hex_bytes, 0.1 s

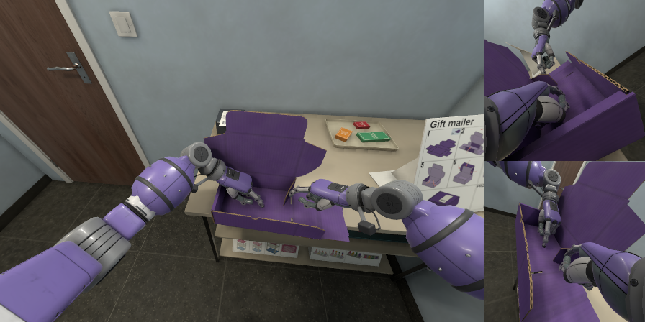R 201 501 292, -17 98 5, -63 -15 76, 0, tips 32 78 94, 29 111 119, 6 40 64, -10 38 59. L 4 538 341, 15 99 -2, -98 15 11, 0, tips 33 -78 94, 29 -111 121, 5 -40 64, -10 -37 59. Base. Camera 1358, 0 72 70, 100 0 0

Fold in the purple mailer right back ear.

8208B38287D075C863FFF800800800800800800800800800800800800800800800800800800FFF800800800800800800800800800800800800800800800
